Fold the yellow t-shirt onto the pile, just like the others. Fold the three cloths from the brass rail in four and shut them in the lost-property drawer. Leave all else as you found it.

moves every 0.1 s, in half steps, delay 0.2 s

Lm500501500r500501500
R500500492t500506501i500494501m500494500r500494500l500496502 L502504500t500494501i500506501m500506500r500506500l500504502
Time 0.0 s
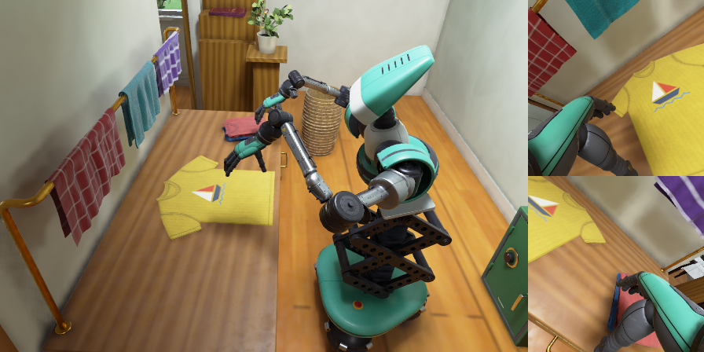C536 R514698631501600500400501496096t515488623i521606624m504606625r487607622l472604602e605684672 L492674506500600500600500504096t515512623i521394624m504394625r488393622l472396602e559666444

R500500478t500511501i500489501m500488500r500488500l500491504 L506510498t500489501i500511501m500512500r500512500l500509504
R497500458500502500500t500511501i500488501m500488500r500488500 L510520496500502500500t500488501i500512501m500512500r500512500
R495500444500504502500t500512500i500488500m500488500r500488500 L512528494500504500500t500487500i500512500m500512500r500512500l500504502
R493502434500504502500t500512500i500489500m500488500r500488500l501495503 L514536496500504500500t500488500i500511500m500512500r500512500l501505503
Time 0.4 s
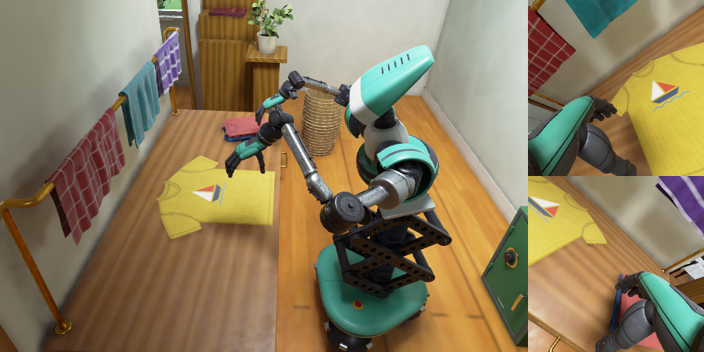C536 R514698627501600500400501497082t515498624i521595626m504595625r488596622l472596606e604679673 L493676506500600500600500504082t515502624i521405626m504405625r488405622l472403606e560667443

R493506430500504500500t500512500i500490500m500488500r500488500l501490503 L516540496500504500500t500488500i500511500m500512500r500512500l501510503
R493508430500504500500t500502500i500501500m500499500r500495500l500490502 L518544496500504500500t500498500i500499500m500501500r500506500l500511502
R495510428t500509500i500496500m500499500r500496500l500491501e466388466 L518546494500504500500t500491500i500504500m500501500r500505500l500510501
R495512428498504502500t500501500i500497500m500497500l500498500e457418463 L516548494500504498500t500499500i500503500m500503500l500502500
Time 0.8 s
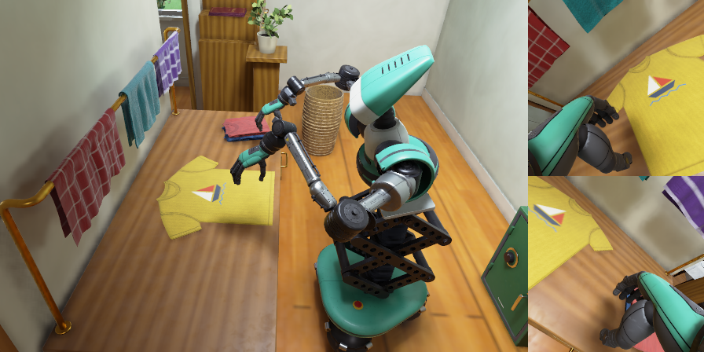C536 R513699614501600501400501500058t515510624i521584626m504583625r488582622l473586609e601652671 L496685505499600500600501501057t515489624i521417626m504417625r488418622l473414609e563671439

R493516432498504502500t500503500m500495500r500496500l500496500 L516548496500504498500t500497500m500505500r500503500l500503500
R493518436498504502500t500502500i500496500m500495500 L516548496500504500500t500499500i500504500m500505500
R493518438t500510499i500495499m500498499 L516548494500504500500t500489498i500506499m500502499
R495520438498504500500t501521496i500489498m500496499 L516550496500504500500t500499500i500502500m500502500
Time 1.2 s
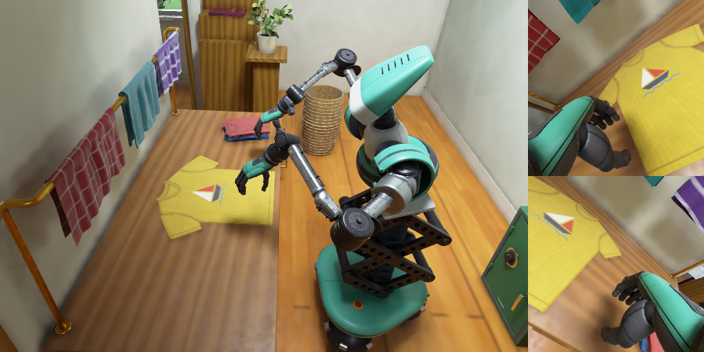C536 R511703600500600501400500503051t515514625i521580626m504580625r488579622l472581609e592637663 L499695504500600500600500498050t515486625i521420626m504421625r488421622l473419609e567675436

R495522440t500503500i500498500m500498500 L516552496500504500500t500501500
R493526444500502500500t500492501i500503501m500500501 L514554496e524510484
R493534448 L514554496
R495540452e447500463 L514552496
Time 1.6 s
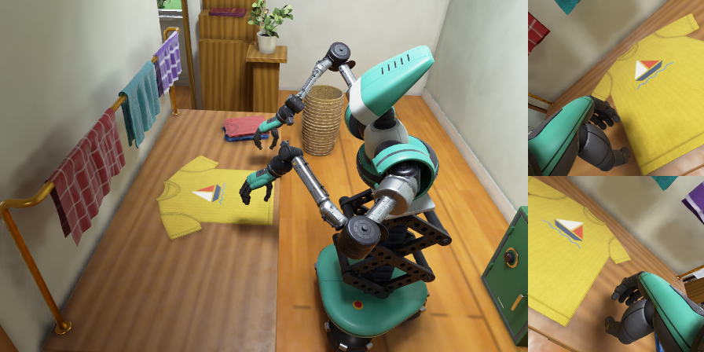C536 R510707588500600500400500505039t515522624i521575625m504577625r488578622l472580609e581629653 L502705503500600500600500495046t515483624i521422626m504422625r488422622l472420609e572679432

R495546456e444528477 L514554496
R496542466e450542491 L512546496
R496534474e462532493 L508534498
R498520484 L506520500
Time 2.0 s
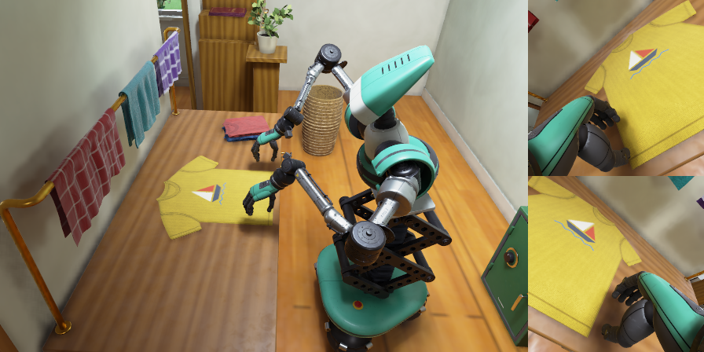C536 R509716579501600501400501505046t515516624i521577626m504578626r488578622l472580609e570632647 L504716502500600500600500496046t515484624i521422626m504423625r488422622l472420609e576682430

hold
L502502500
hold
hold
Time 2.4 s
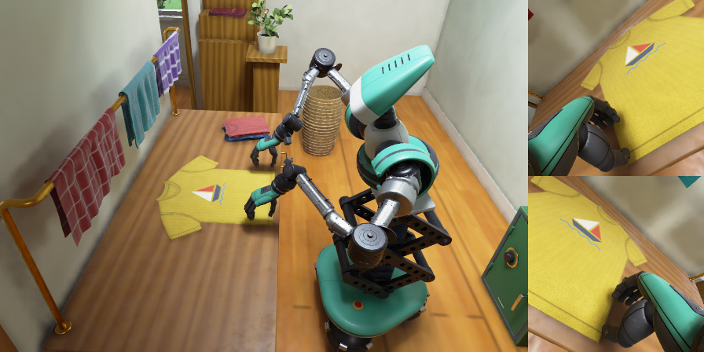C536 R508719577500600500400500505046t515516624i521577626m504578626r488578622l472580609e567634646 L505719502500600500600500496046t515484624i521422626m504423625r488422622l472420609e576682430

R500506500 L500504500
R500514500e492516504 L498514502
R498522500e488526506 L498522504
R496522500e488526506 L496524504
R496518500e490518502 L498516502
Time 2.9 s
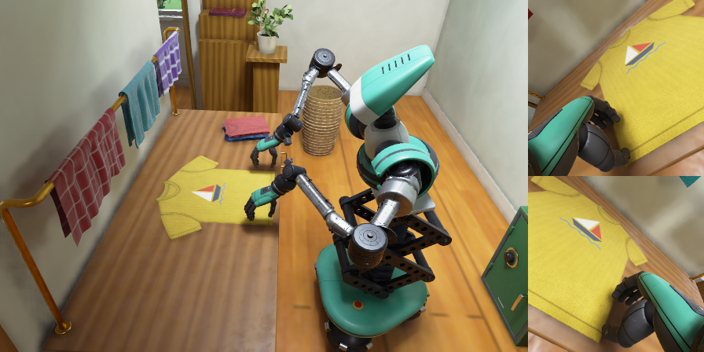C536 R508721577500600500400500505046t515516624i521577626m504578626r488578622l472580609e566636646 L505721502500600500600500496046t515484624i521422626m504423625r488422622l472420609e576683430

hold
hold
hold
R502500500 L500502500
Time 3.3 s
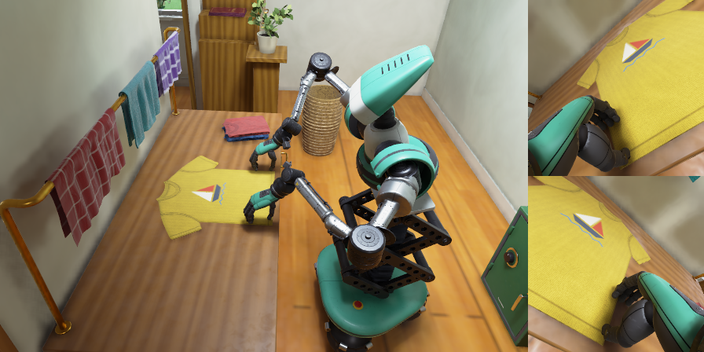C536 R508724577500600500400500505046t515516624i521577626m504578626r488578622l472580609e564639647 L504723503500600500600500496046t515484624i521422626m504423625r488422622l472420609e576684430

R500506500 L500506500
R500510500 L500510500
L500508500
hold
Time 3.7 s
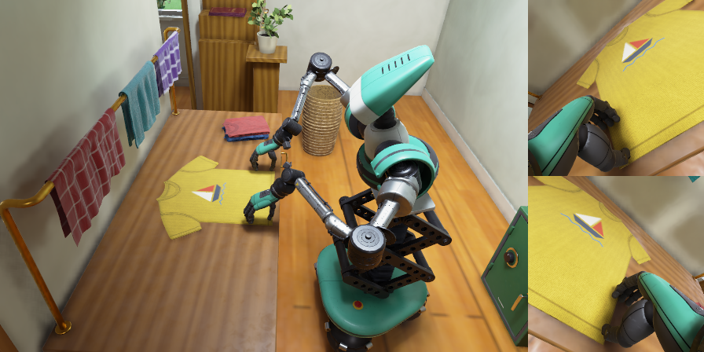C536 R508724577500600500400500505046t515516624i521577626m504578626r488578622l472580609e564639646 L504724503500600500600500496046t515484624i521422626m504423625r488422622l472420609e576684430

R500500500 Lm500499500
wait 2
R500502500 L502506500t500501500
R500504500 L502508500
R500504500
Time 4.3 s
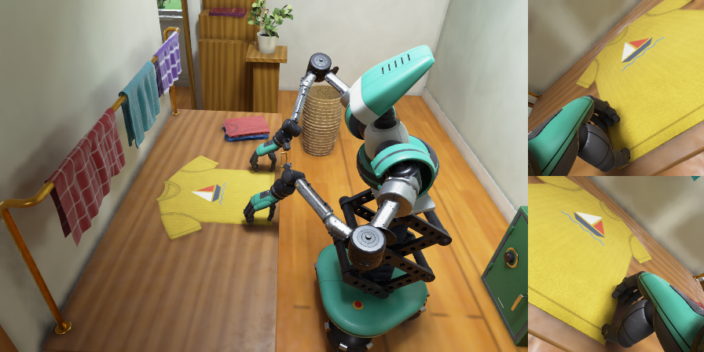C536 R508725577500600500400500505046t515516624i521577626m504578626r488578622l472580609e564639646 L504724503499600500600501496046t515484624i521423626m504423625r488422622l472420609e576685430

Li501499499
hold
L500508500t500501501
Lm499499501
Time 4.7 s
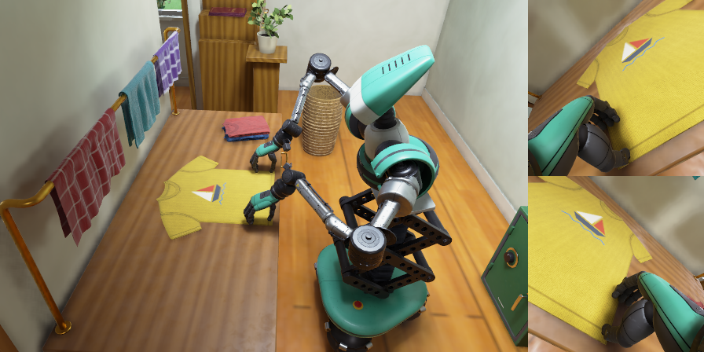C536 R508726577500600500400500505046t515516624i521577626m504578626r488578622l472580609e564639646 L504725503499600500600501496047t515484624i521422625m504423625r488422622l472420609e577685430

Li500500501
R500504498 Lm500498501
R500506498
R498506498
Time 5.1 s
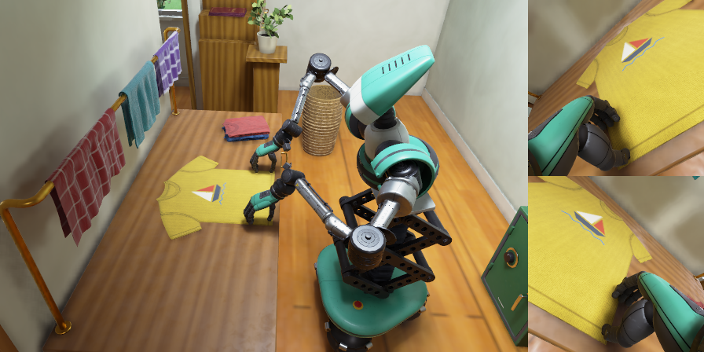C536 R508726577500600500400500505046t515516624i521577626m504578626r488578622l472580609e563639646 L504725503500600500600500496047t514484625i521422625m504423625r488422622l472420609e576685430

Lt501501500
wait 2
Rt500505500i500495500m500495500r500495500l500495500 Lt501495500i500504500m500504500r500505500l500505500
Rl500494500 Li500505500m500505500
R500504500t500505500i500494500m500494500r500495500l500494500 Li500505500m500505500r500505500l500505500
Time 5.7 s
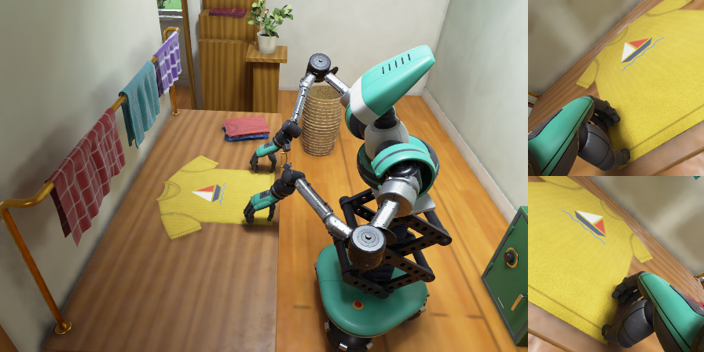C536 R508726576500600500400500505047t515516624i521577626m504578626r488578622l472580609e563639646 L504725503499600500600501496046t514484625i521422625m504423625r488422622l472420609e576685430

Rt500505500i500494500m500494500r500495500l500494500 Lt500494500i500505500m500505500r500505500l500505500
Ri500494500m500494500r500495500l500495500 Li500505500m500505500r500505500l500505500
Rt501505500i500493500m500494500r500495500l500495500 Lt500494500i500505500m500505500r500505500l500505500
Rt500505500i500493500m500494500r500495500l500495500 Lt501493500i500505500m500505500r500505500l500505500
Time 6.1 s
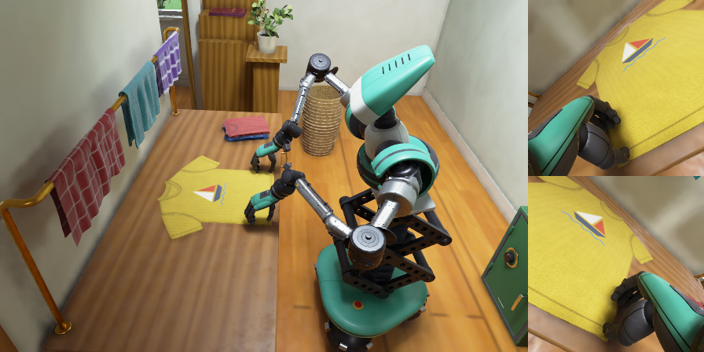C536 R508726576500600500400500505035t515520624i521570626m504570626r488571622l472571609e563639646 L504724503499600500600501496037t515480625i521428626m504429625r488429622l472427609e576685430

Rt500505500i500493500m500494500r500495500l500495500 Lt501493499i500506500m500505500r500505500l500505500
Rt500505500i500493500m500494500r500494500l500495500 Lt501492499i500506500m500505500r500505500l500505500
Rt500506500i500493500m500494500r500494500l500495500 Lt500493500i500506500m500505500r500505500l500505500
Rt500506499i500492499m500494499r500494500l500495500 L502508500t500495500i500506500m500505500r500505500l500505500
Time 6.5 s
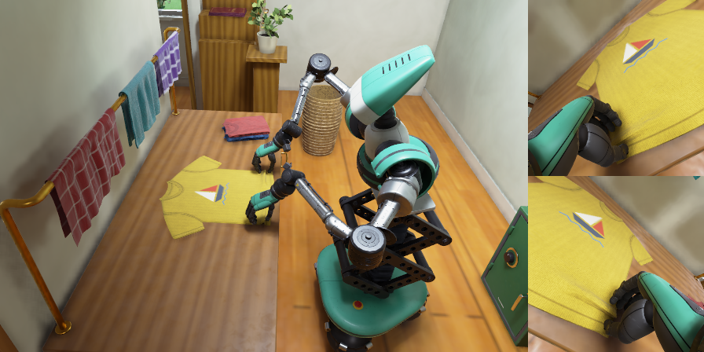C536 R508726576500600500400500505023t515525625i521563626m504562626r488564622l472565609e563639646 L504724503499600500600501496026t515475625i521434626m504435625r488435622l472433609e576685430

R500504500500500500500t500506500i500492499m500494500r500494500l501495500 Lt500495500i500506500m500505500r500505500l500505500
Rt500505500i500493499m500495500r500494500l501495500 Lt500494500i500506500m500505500r500505500l500505500
Rt500505500i500494499m500495500r500494500l500495500 Lt500494500i500507500m500505500r500505500l500505500
Rt500506500i500494499m500494500r500494500l500495500 Lt500494500i500507500m500506500r500506500l500505500
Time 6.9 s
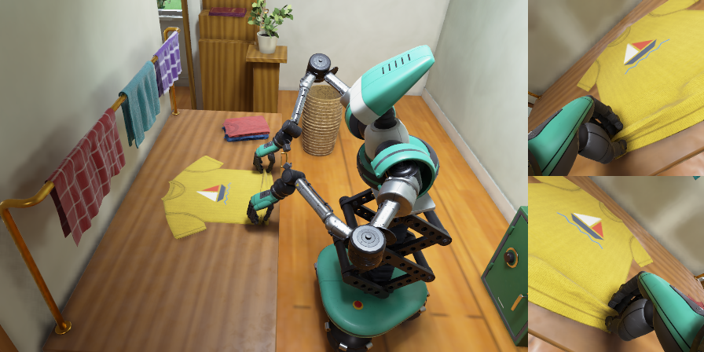C536 R508726576500600500400500505009t515531624i521554626m504555626r488557622l472559609e563639646 L504724503499600500600501496013t515469625i521440626m504441626r488442622l472440609e576685430

Rt500506500m500494500r500494500l500495500 Lt500493500i500508499m500506500r500506500l500505500
Rt500507500i500496499r500495499l500495500 Lt500493499i500509498m500506499r500506500l501505500
Rt501512497i499493498m500496498l500496500 Lt500492499m500506499r500505500l501506500
Rt503524491i498487495m501493496 Lt501491498m500503499
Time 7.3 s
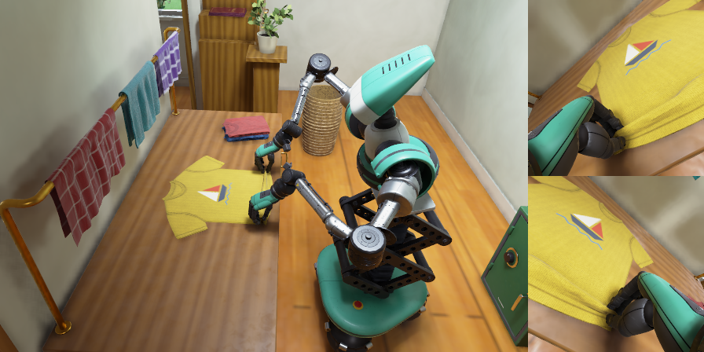C536 R508726576500600500400500505001t515534625i521550626m504549626r487549622l472552609e563639646 L504724503499600500600501496002t515464626i522447626m504447626r488449622l472446609e576685430

Rt504534484i497481491m501490494 Lt502480493i498511496m501505497
Rt504534485 Lt503469487i497517493m501509496
Lt504465484i497519492m501510495
L500508498
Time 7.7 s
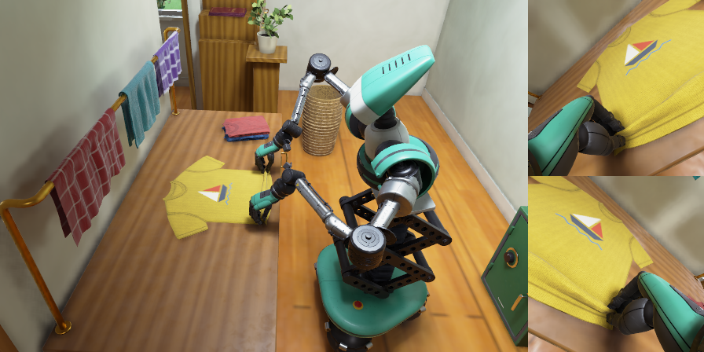C536 R508726576500600500400500505000t514537625i522550626m503548626r487547621l472549609e563639646 L504724503499600500600501496000t515462626i522448626m504448626r488453622l473451609e576685430

Lt504465484m501511495
Li496518492
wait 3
R498494502 L500498500
R500482502 L500486500
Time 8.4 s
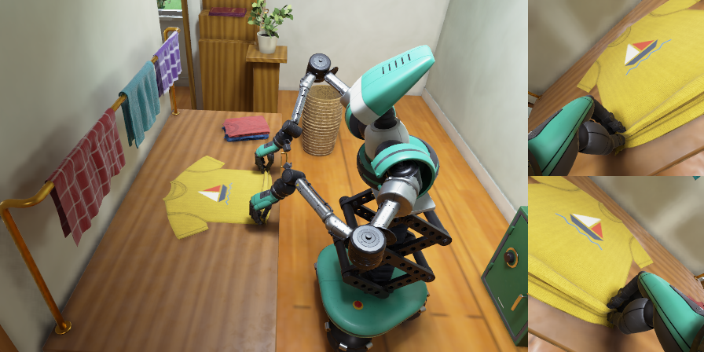C536 R508726576500600500400500505000t514538625i523550626m502548626r487547621l472549609e563639646 L504724503499600500600501496000t515461625i524450626m505449626r488453622l473452609e576685430

R500468500 L500470500m500511494
R502456500 L500454500
R502446500500500502500 L502446500500500502500
R502444500500500504500 L502442500500500504500
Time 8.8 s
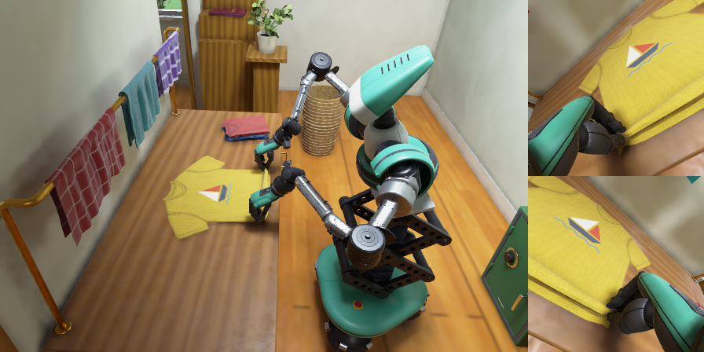C536 R508721576500600500400500505000t514538625i523550626m502548626r487547621l472549609e566637647 L504719503500600500600500496000t514461625i524450626m505449626r488453622l473452609e576683430

R504442500500500506500 L502442500500500506500
R504442500500500508500 L502440500500502508500
R506442500500500508500 L506442500500502508500
R506442500500500508500 L506442498500500508500e500476496
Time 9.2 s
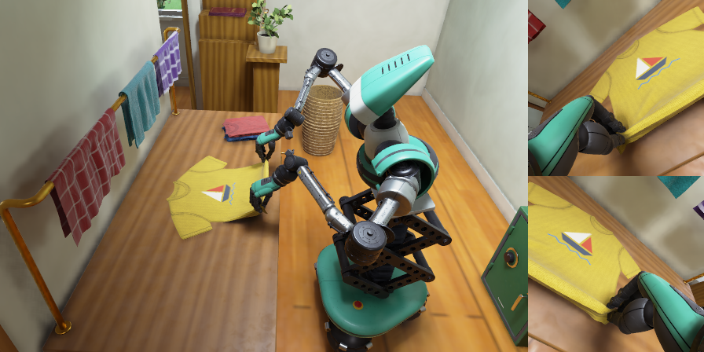C536 R508709576496600500400496505000t514538625i523550626m502548626r487547621l472549609e570633649 L505707503496600500600504495000t514461625i524450626m504449626r488453622l473452609e575680430

R508442500500500508500 L506442498500498506500
R508442500500500506500 L508442500500500506500
R508446500502500506500 L508444502500500506500
R508450500502500506500 L508450500500500508500
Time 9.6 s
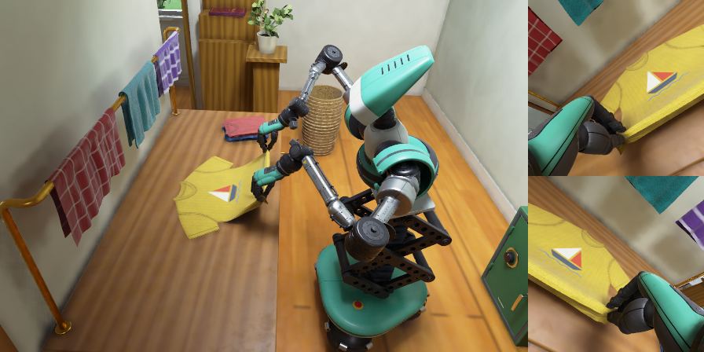C536 R509697576490600500401490505000t514538625i523550626m502548626r487547621l472549609e575631651 L506696503491600500599509495000t514461625i524450626m504449626r488453622l473452609e575676430

R508460500500500506500 L506460500500500506500
R506470500500500504500 L506470498500500504500
R504484500 L504484500
hold
